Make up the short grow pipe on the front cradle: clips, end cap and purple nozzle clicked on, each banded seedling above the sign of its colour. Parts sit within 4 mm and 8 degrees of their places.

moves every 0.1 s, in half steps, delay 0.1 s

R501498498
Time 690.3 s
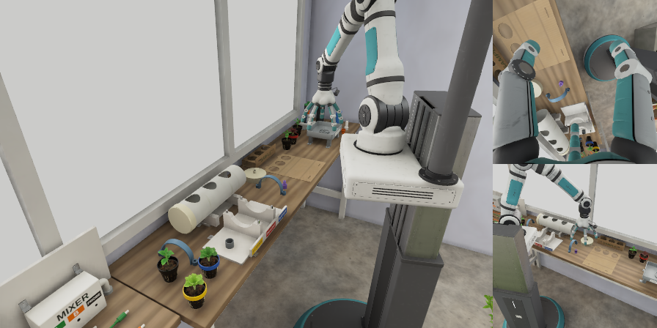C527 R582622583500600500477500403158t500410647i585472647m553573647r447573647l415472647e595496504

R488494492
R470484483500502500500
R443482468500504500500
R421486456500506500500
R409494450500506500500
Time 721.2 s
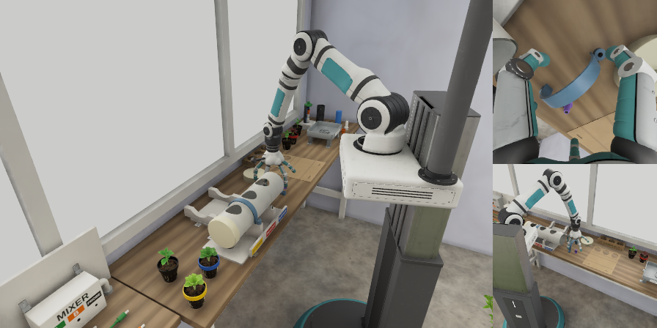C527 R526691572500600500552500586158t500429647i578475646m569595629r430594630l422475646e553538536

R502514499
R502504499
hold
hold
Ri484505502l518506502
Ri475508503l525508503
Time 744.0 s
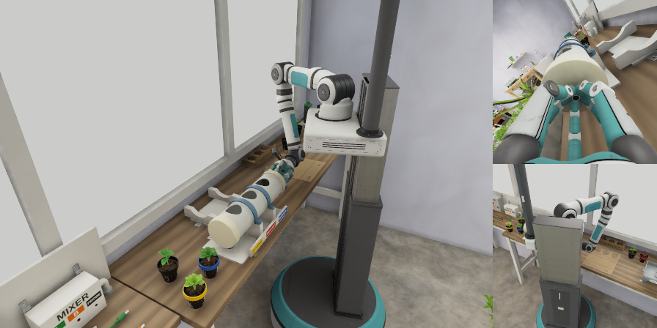C527 R526677548449509415504600508009t500490644i511496645m509511646r492511646l489496645e542575630

R487502475t500532470i459514451m471462448r529461447l541514451
R486504471i458514450m471462447r529461446l542514450
R486504471
Rt500534468i457514446m470461443r530460442l543515446
Rt500535467i457515445m470461442r530460441l543515445
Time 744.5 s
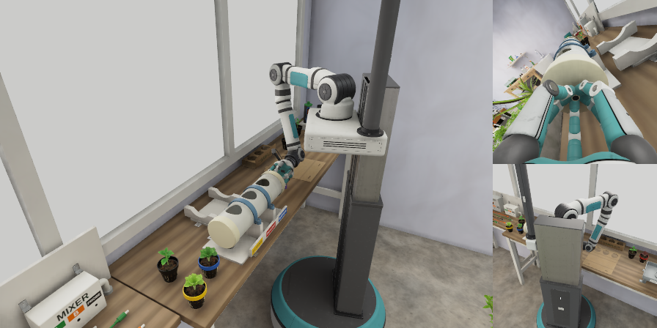C527 R525677548449509415504600508009t500490644i511496644m509510646r492510646l490496644e540575629

Rm470461441r530460440
R485504473
R491502483
R497500491
R501500498
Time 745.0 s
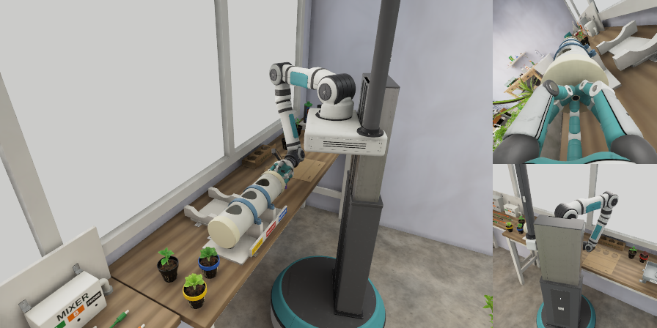C527 R525677548449509415504600508008t500490644i511496644m509510645r492510645l490496644e541575629

R503500503
hold
hold
R501500498498500499500t500528476i462513461m474466458r526465458l537513461
R499500496t500511494i484505490m489486490r511485490l516505490
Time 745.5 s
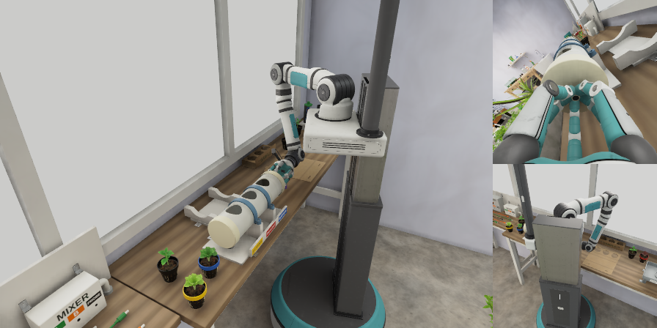C527 R526677548449509415505600508008t500490644i511496644m509510646r492510646l490496644e542575630

R499500496499500498500t500499500i499500500m499500500r500500501l501500500
Ri500501500m500501500r500501500l500501500
Rt500500499i500501499l500500499
R501500498i500501499m500500499r500500499l500500499
R502498501t500498499i502500499m501502499r499501499l498500499
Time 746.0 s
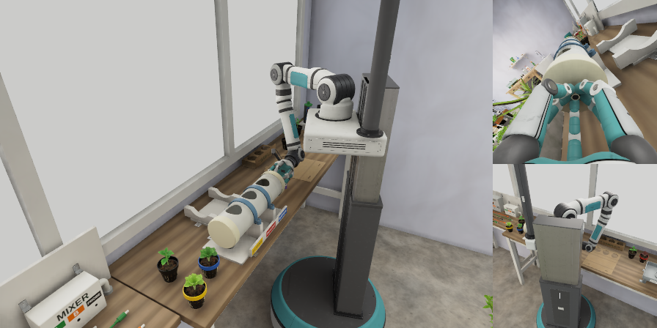C527 R526677548449509415506600507014t500487645i513495646m510512647r490512647l487495645e542575630

R504498501t500493500i508498500m504506499r496506499l493498500
R503498503t500490501i510498500m504508499r495507499l490498500
R505498506t500493502i508498501m503506501r497506500l492498501
Rt500496502r499503501
Ri501500501m500501501l499500501
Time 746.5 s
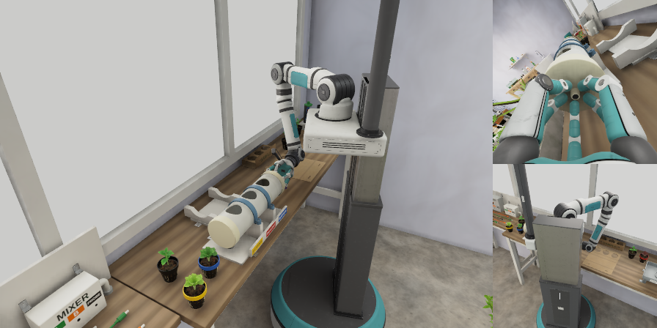C527 R526677549449509415506600507030t500478646i522493645m514519646r486519646l478493645e543575630

Ri500500501l500500501
R501500498
R504500501t500502500m499499500r501499500
R512496516504500499500t500503500i497501500m498497500r502497500l503501500
R520492531510500495500t500510496i487504494m492489494r508489494l513504494
R521482533523500486500t500501500i499500500m500499500r500499500l501500500
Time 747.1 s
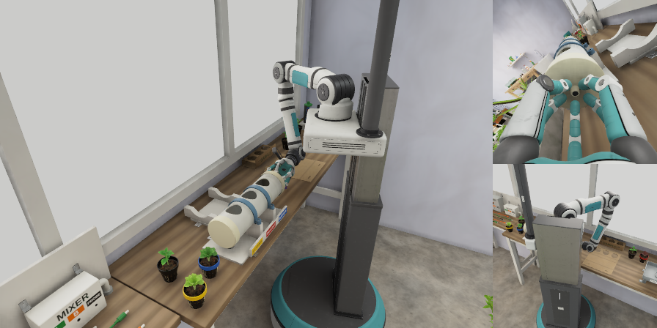C527 R528677552449513415508599510023t500481646i519494646m512516646r489516646l481494646e548571633

R516476524535500481500t500502499i497501499m498497499r502497499l503501499
R511480514530500482500t500511494i485505491m491488491r509487491l514505491
R507490506520500487500t500498501i502499502m501502502r499502502l498499502
R503496503510500495500
Rm505507505
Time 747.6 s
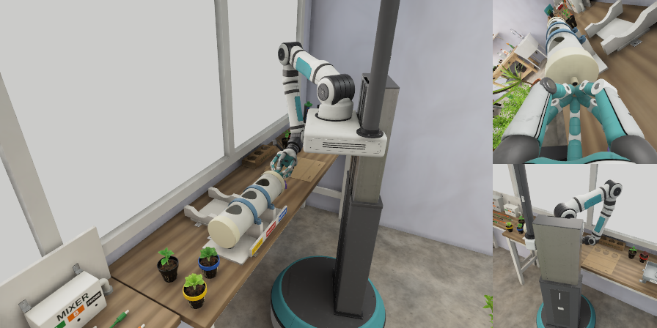C527 R531674557452537421520593532017t500483645i515495645m510513645r491513645l485495645e551552630

Rl496499502
hold
Ri501500500
R501492498e498492499
R501478498e498478499
R500462500e498462499
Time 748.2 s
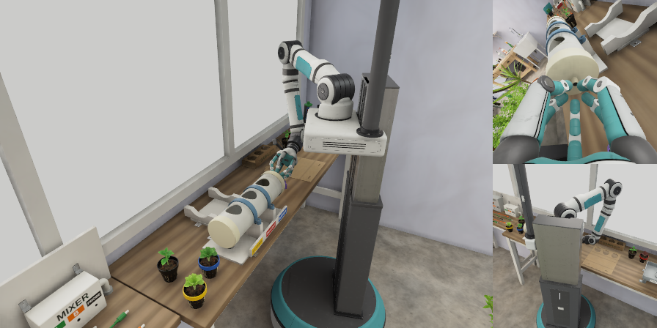C527 R531671557452537421520593532024t500480646i519494647m512516647r489516647l481494647e550549629

R502452501e501450498
R502450499e501448496
R502458499e501458498
R501462498e498462499
R501464498e498464501
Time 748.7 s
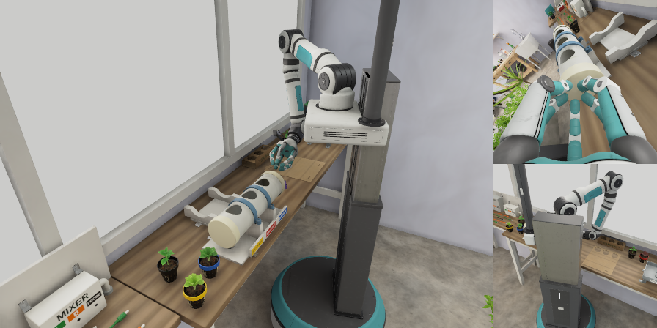C527 R531659557452538421520593532024t500480646i519494647m512516647r489516647l481494647e551537629

R501460498e498460499
R502462501e500460500
R502464499e500464500
R502466499e499466502
R501464498e498464501
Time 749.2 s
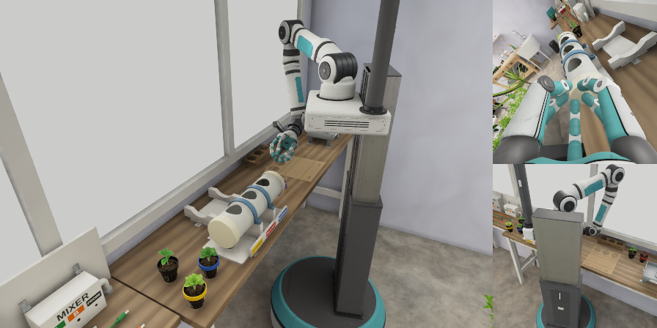C527 R531650557452537421520593532024t500480646i519494647m512516647r489516647l481494647e551527629

R500470500e497470503
R502482499e497484503
R502494499
hold
hold
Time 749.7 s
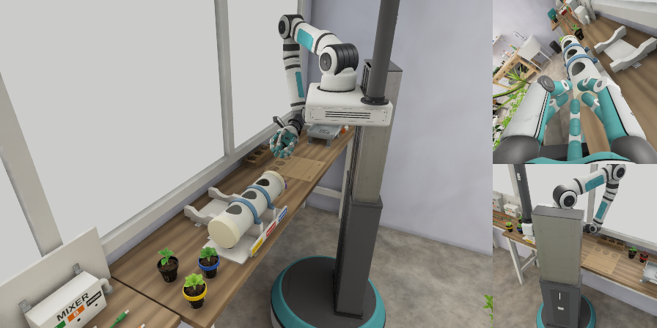C527 R531646557452537421520593532024t500480646i519494647m512516647r489516647l481494647e551524630

hold
R499496502502500499500
R497484518513500491500
R490472535525500485500
R474468553535498479500
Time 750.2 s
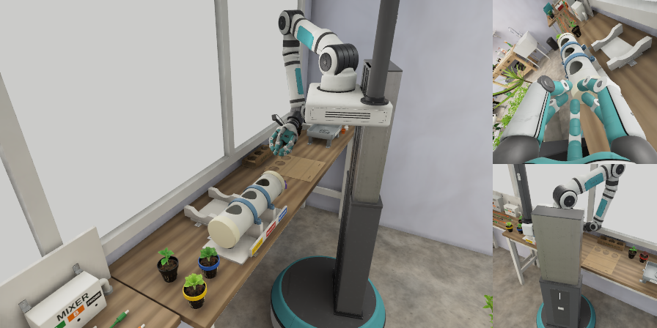C527 R530643561454548425525588540024t500480646i519494647m512516647r488516647l481494647e550513625

R456470562540498477500
R442472570541500475500
R433476576541500475500
R429482579540500477500
R427488578540500478500
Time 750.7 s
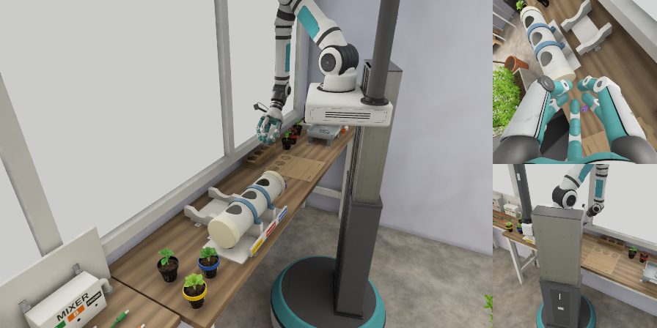C527 R514638581470581449542559569024t500480646i519494647m512516647r488516647l481494647e545487599

R435498572540500477500
R445506565541500475500
R468516545540500477500
R493524523537502480500
R513528506532502482500
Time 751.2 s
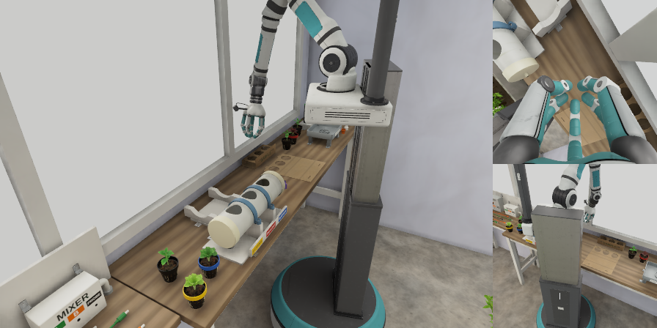C527 R503640596488597479550524583024t500480646i519494647m512516647r489516647l481494647e540484589

R525528493525500485500
R531528486520500487500
R540532478515500490500
R553540470510500495500
R566550461
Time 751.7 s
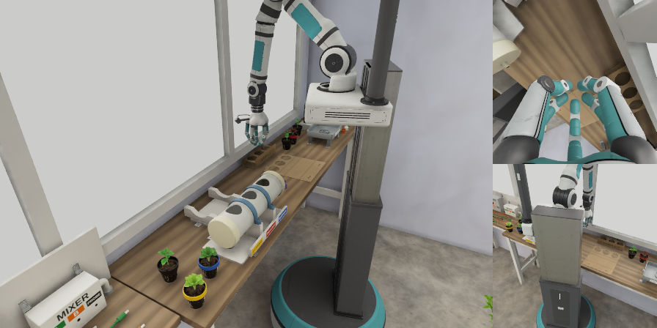C527 R510649593500600499551501586024t500480646i519494647m512516647r489516647l481494647e532487583

R574556453
R577560452
R577564452500500500500
R573568453
R569572456
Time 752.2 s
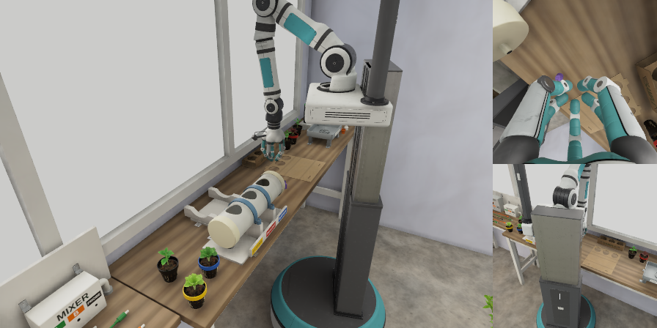C527 R531668580500600500552500586024t500480646i519494647m512516647r489516647l481494647e518504586

R556572465
R542568473
R524554484
R512538495
R504520501
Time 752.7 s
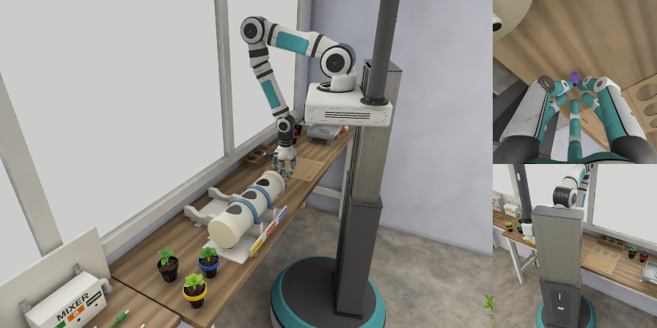C527 R540683573500600500552500586024t500480646i519494647m512516647r489516647l481494647e509524588

hold
hold
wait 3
R501498502
hold
hold
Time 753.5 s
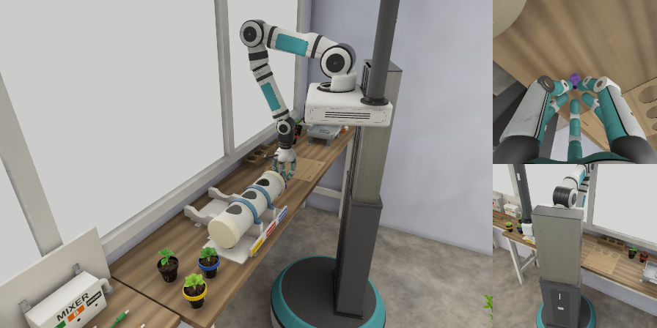C527 R540685574500600500552500586024t500480646i519494647m512516647r489516647l481494647e508527589

R502520501
R500540500
R500540500
R502526501
R502512501
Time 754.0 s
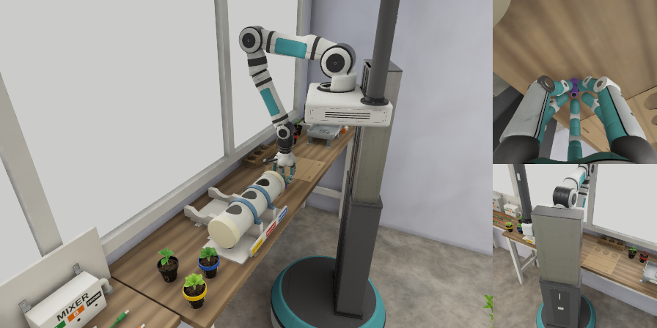C527 R540691574501600500552500586024t500480646i519494647m512516647r489516647l481494647e507534589

R502504499
hold
hold
Rt500501500i498501500m499499500r501498500l502501500
Rt500505500i495502500m497496500r503495500l505502500
Rt500508500
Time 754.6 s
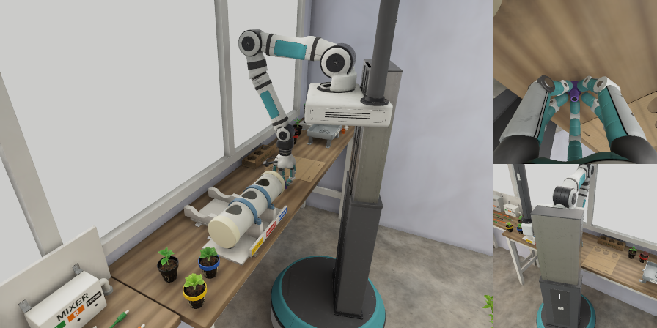C527 R540693573500600500552500586023t500480646i519494647m511516647r489516647l482494647e506536589

Rt500505500i495502500m497496500r503495500l505502500
Rt500505500i495502500m497495500r503495500l506502500
Rt500501500i498500499m499499499r502498499l502500499
Rt500513491i482506487m489485487r512484486l518506487
Rt500523483i470510474m481474474r519473473l530510474
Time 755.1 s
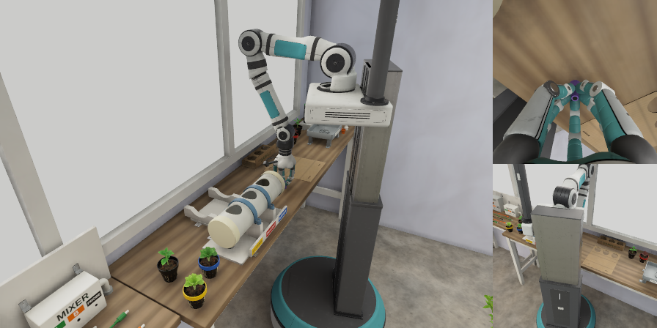C527 R540693573500600500552500586011t500487647i513496647m508511647r492511648l487496648e506536589

Rt500524482i469510474m481474474r519473472l531510473
Rt500525481i467511471m480472471r521471469l533510470
Rt500527479i465511467m478470467r522469465l536511467
Rt500528478i464512466m477470466r522468464l536511466
Ri464512465r522468463l536511465
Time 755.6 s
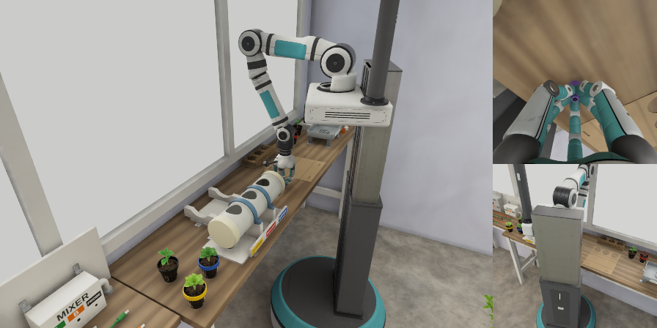C527 R540693573500600500552500586007t500489645i511497645m507509645r494509645l489497645e506536589

R502494501
R502474501
R501450502
R501430502
R496418507
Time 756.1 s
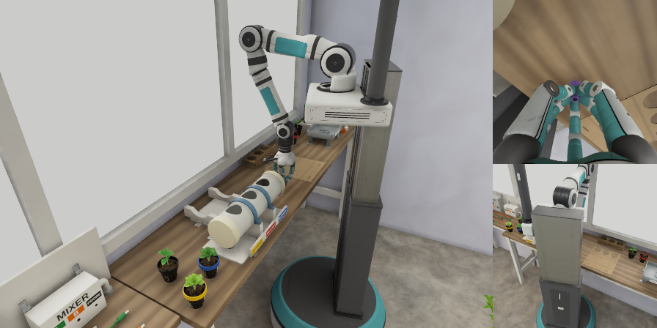C527 R540686574500600500552500586007t500489645i511497645m507509645r494509645l489497645e509525589

R474422526
R448432547t500531473i461513459m476466459r524465456l540512458
R436440562t500534469i458513452m474464452r526463449l542513451
R433446572500498500500t500531474i461512460m476467460r524465457l539512459
R433450576t500528478i464511466m478470466r522468463l536511465
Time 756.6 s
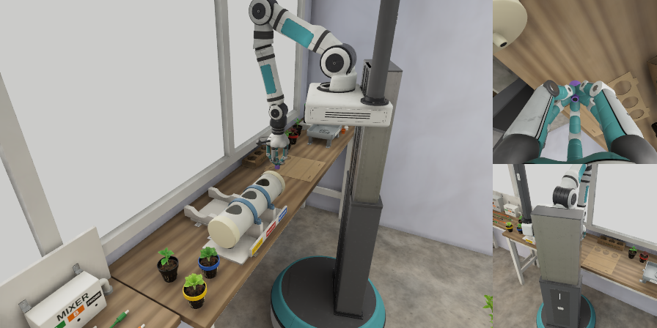C527 R529667584500600500551500586006t500489645i511497645m507509645r494509645l490497645e522501589

R433454576
R440456574
R452460571
R471468556498498501500
R491476539494498505500
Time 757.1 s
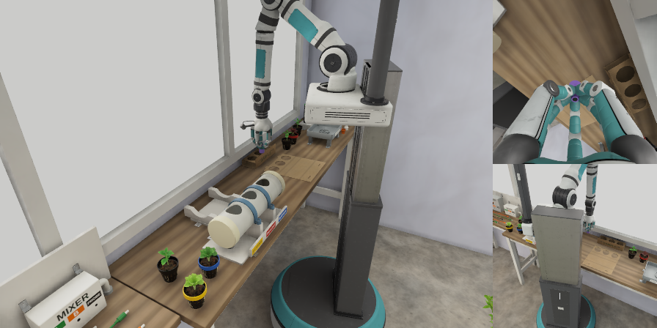C527 R513655604500600500551500586006t500489645i511497645m507509645r494509645l489497645e531493592

R507486519489500507500
R515494505485500508500
R521500492483500509500
R527504485482500511500
R537510475477498514500
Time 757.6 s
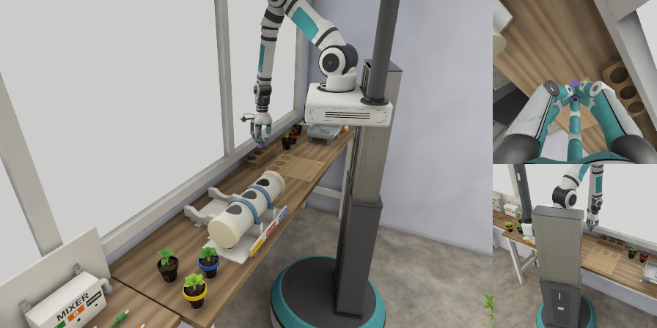C527 R514653607494599489550513586006t500489645i511497645m507509645r494509645l489497645e536492597

R543516467470498518500
R546520459462500522500
R548524452457500525500
R546528445454498528500t500530475i463512463m477468463r523466459l538511462
R542532444452498529500t500528477i465512466m478470466r522467462l536510465
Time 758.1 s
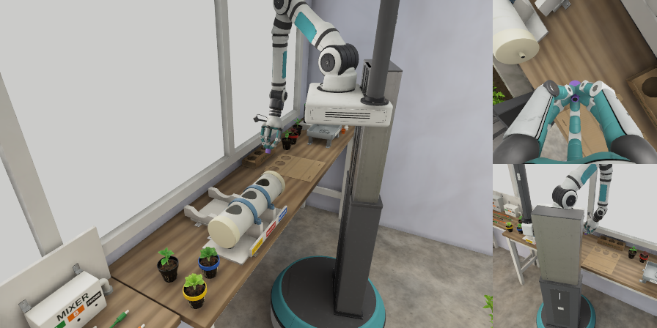C527 R525657596478589460545546577006t500489645i511497645m507509645r494509645l490497645e545500613

R537534444450500529500t500529476i464512464m477469464r523467461l537511464
R533536445450500527500
R529536444450500527500t500528477i464512466m478470466r522467462l536510465
R523538442452500527500i464512465m478469465r523467461l537511464
R517542442452500527500i465511466m478470466r522467462l536510465
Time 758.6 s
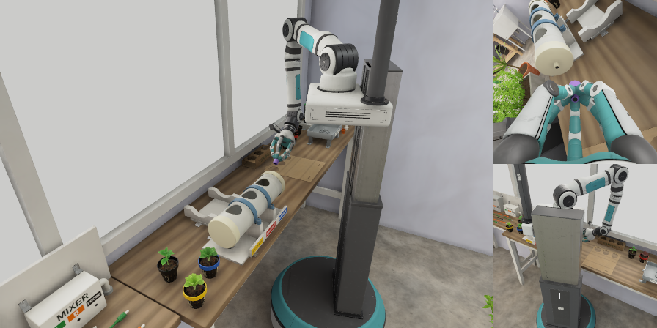C527 R533666581459553426527585546006t500489645i511497645m507509645r493509645l490497645e557531634

R511544443455500526500
R504542443459500525500
R497536447467500519500
R491528453477500514500
R488516463488500507500
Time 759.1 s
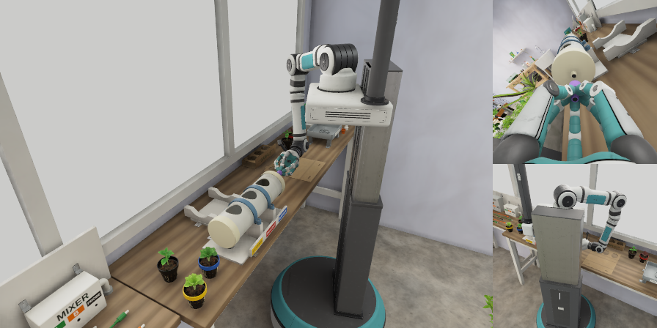C527 R535676564451508413504600507006t500489645i511497645m507509645r493509645l490497645e560573635

R487506473
R489500482
R492498485
R495498488
R498498491
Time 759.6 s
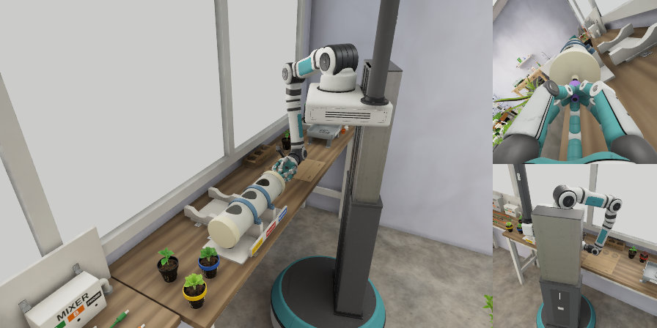C527 R532677559451504413502600503006t500489645i511497645m507509645r493509645l490497645e555576632

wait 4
R501500498
hold
hold
R499500496
R497500491498500501500
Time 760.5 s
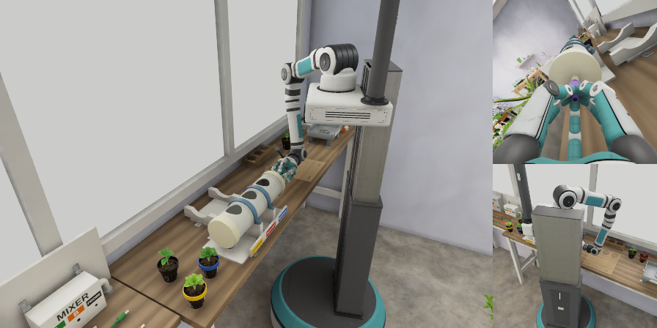C527 R532678558451504413502600503006t500489645i511497645m507509645r493509645l490497645e555576632

R492502483497500503500
R492500483i465511467l536511466
R494500486
R496500493
hold
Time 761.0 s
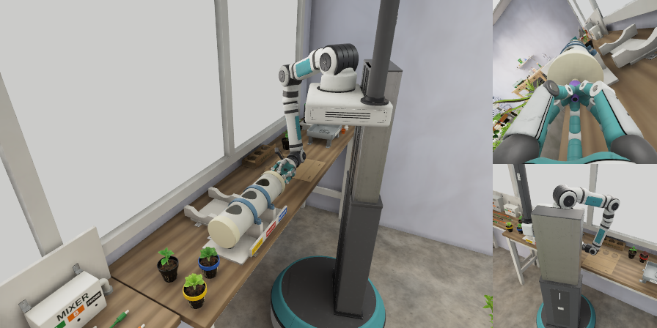C527 R530678554451502413501600502006t500489645i511497645m507509645r493509645l489497645e551578630

Rt500532472i461512460m476466460r524464455l539512459
hold
R499500496t500528477i465511467m479469467r522467462l536511466
R495500488
R491500481t501530475i463512464m477468463r523466458l538511463
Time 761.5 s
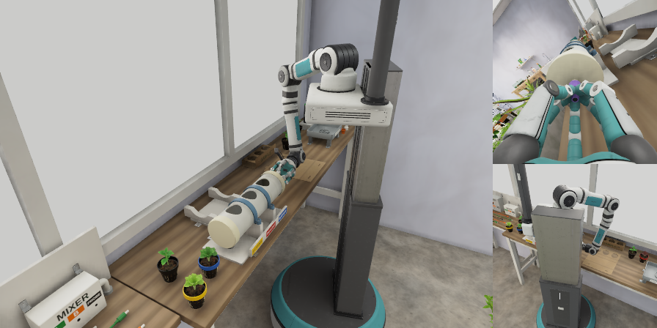C527 R529678554451502413501600502006t500489645i511497645m507509645r493509645l489497645e551578630

R490502478500500500500t501533470i460513457m475465456r525463451l541512455
R490504478t501536465i457514449m473463449r527462443l543513448
R487504473i456514444m472463444r528462442l544514443
R484504468
hold
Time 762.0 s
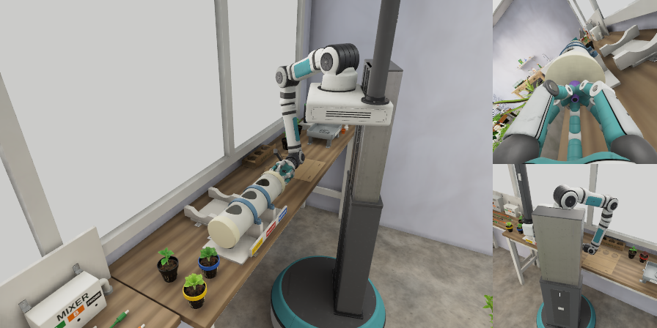C527 R528678552451501413500600501006t500489644i511497644m507509644r494509645l490497644e547579628

hold
R493504481
R498502491
R501500498
R504500501
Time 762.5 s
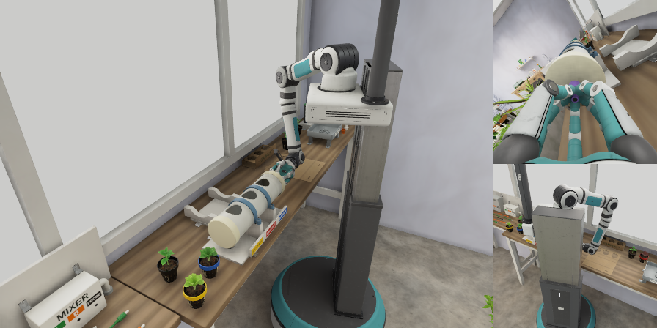C527 R528678552451501413500600501006t500489644i511497644m507509644r494509645l490497644e548578628

R504500501
hold
R502500501
hold
Rt500529476i462512461m476468461r524467460l538512461
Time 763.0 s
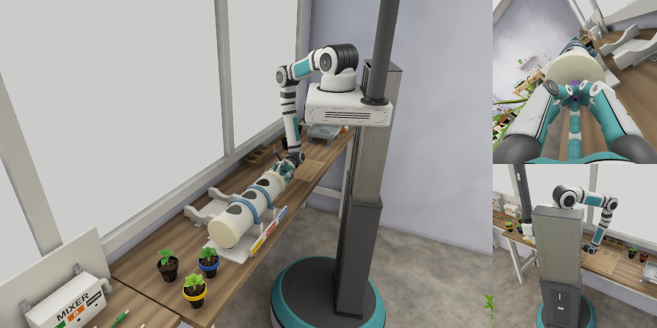C527 R528678552451501413501600501006t500489644i511497644m507509644r494509645l490497644e549578628

R502500501t500511494i484505490m490487490r510486490l516505490
R501502498499500498500t500499500i499500500m500499500r500499500l501500500
Ri500500499m500500499r500500499l500500499
Rt500500499i500500499m500501499r500500499l500500499
Rt500501499i500501499r500500499l500501499
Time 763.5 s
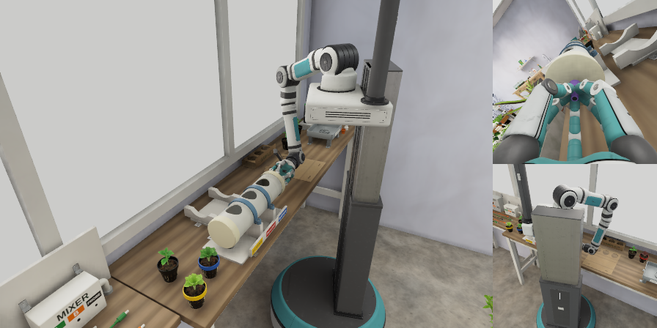C527 R528678552451501413502600501011t500486645i513495645m508510645r492510645l487495645e549578628

R500500500t500499499i502500499m501502500r499502499l499500499
R502498501t500493500i507499500m504507501r495508500l492498500
R503498503t500490501i509498501m505508502r494509501l490497501
R505498504r495507501
R505500504t500497501r498503501l496499501
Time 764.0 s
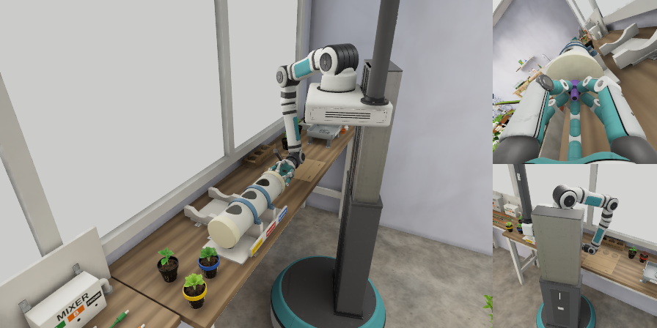C527 R528678553451502413502600501026t500478646i520494645m512517646r488517645l480493646e549578629

R503500503i501499501r499501501
R502498501
hold
hold
R513500519t500498500i502500500m502502500r499502500l498499500
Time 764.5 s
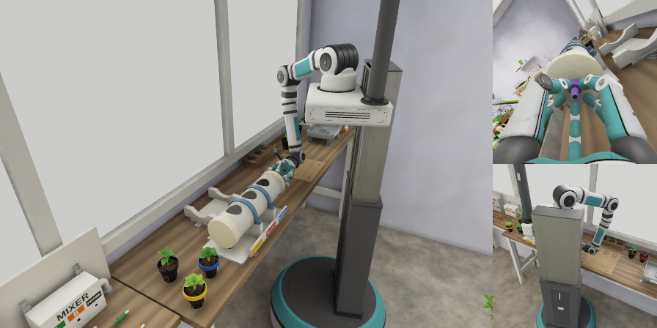C527 R529678553451502413502600501030t500477646i522492646m513519646r486519647l478493646e550578629

R525496543502500501500t500494500i506498500m504505500r497504500l495498500
R532480568513498500500t500491500i509497500m506508500r495507500l491497500
R534464583524498497500t500489500i511497500m507509500r493509500l489497500
R533460593528498496500t500489500i511497500m507510500r493510500l489496500
R531464599528498496500t500489500i511496500m507510500r493510500l489496500
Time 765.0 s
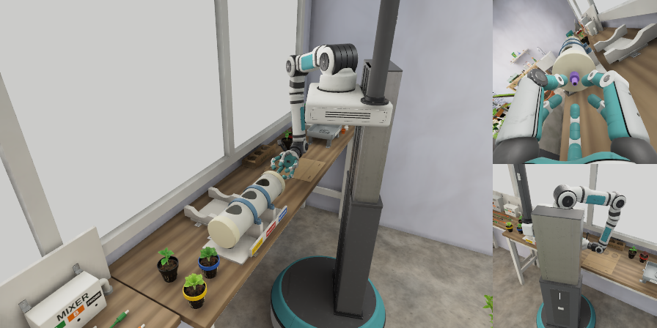C527 R536673569451512414503599512051t500466646i531490646m520527646r481527647l468490646e561568636

R529470600530496496500t500489500i511496500m507510500r493510500l489496500
R528474602531496495500t500491500i510497500m506508500r494508500l490497500
R526478602531496495500
R526480604531496495500i503499500
R526482604531494495500
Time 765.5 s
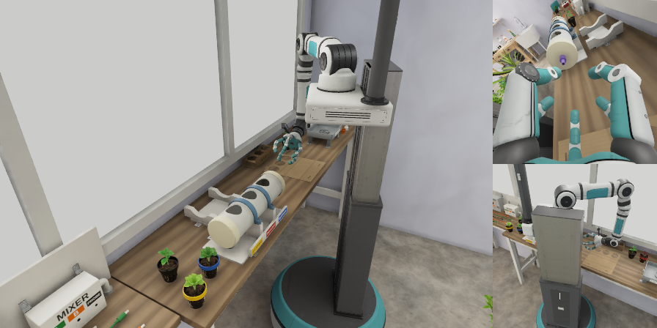C527 R543667597455538420507591540079t500452646i545485646m528539646r472539647l455485646e572543640

R526482604531494495500
R524482603531494495500
R524484603531492493500
R524486601531492493500
R524486603531492493500
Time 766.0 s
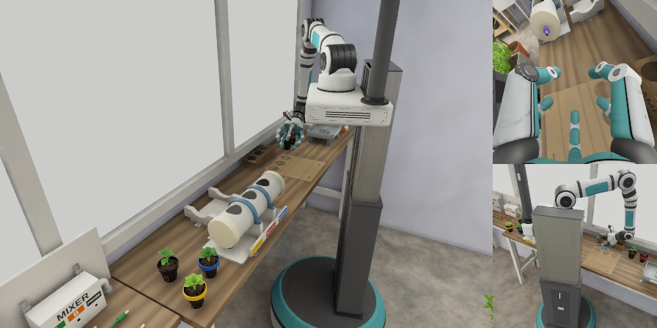C527 R551663630463565433508574567080t500452646i545485646m528539646r472539647l454485646e578526638

R524488603531492493500
R522490601532490491500
R522490602532490491500
R522490602532490491500
R524492603532490491500
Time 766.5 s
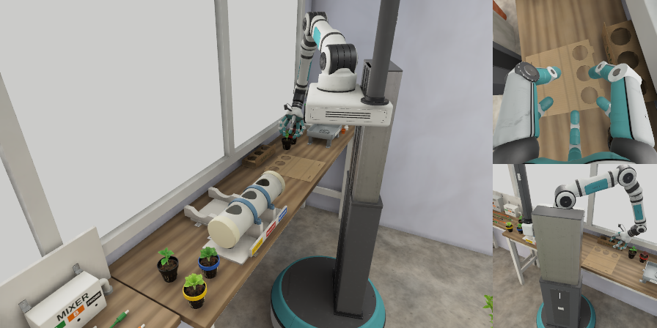C527 R557661656472582450507553584080t500452646i545485646m528539646r472539647l454485646e578522636

R524494603530490490500
R522496602530490490500
R522498602529490488500
R522500602529488488500
R522504602529488488500
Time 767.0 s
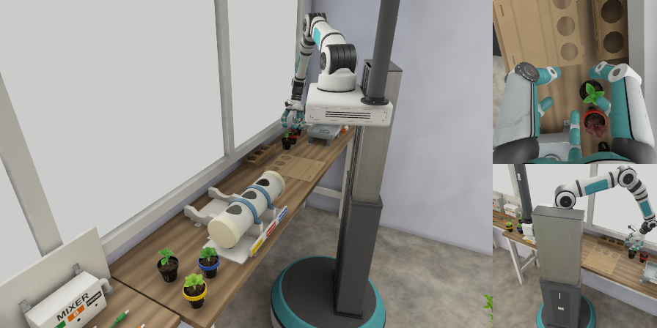C527 R564661688486596475500526597080t500452646i545485646m528539646r472539647l454485646e578524637

R522508602529488488500
R521514598529490486500
R516528580527490487500
R512538558524490488500
R506536529515494492500
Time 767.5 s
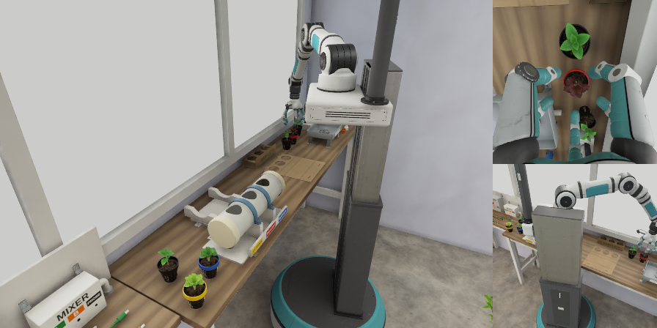C527 R569666711498600496493504600080t500452646i545485646m528539646r472539647l454485646e578533639

R503528505
R501516496
hold
hold
hold
hold
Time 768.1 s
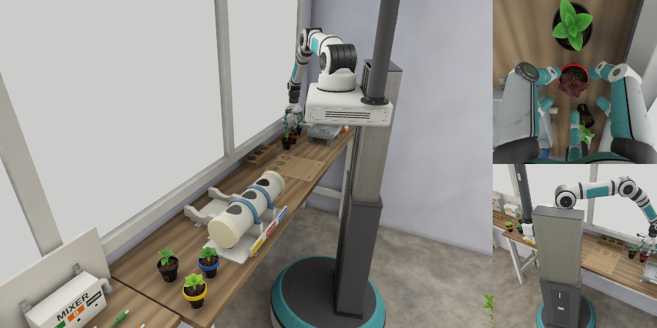C527 R569671714500600500491500600080t500452646i545485646m528539646r472539647l454485646e577538640

hold
hold
R501496496
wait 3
R501518496
R502540494
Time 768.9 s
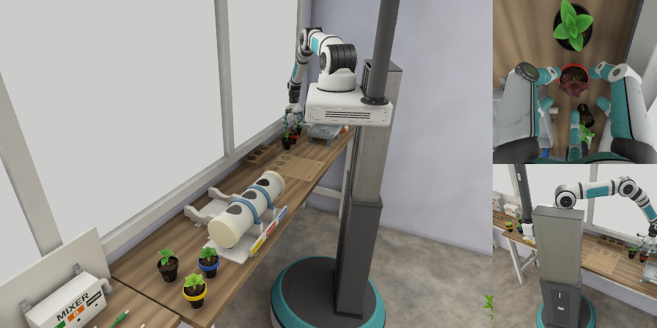C527 R570671714500600500491500600080t500452646i545485646m528539646r472539647l454485646e577538640

R502552492
R501552496
R501542496
R501526498
R501510498
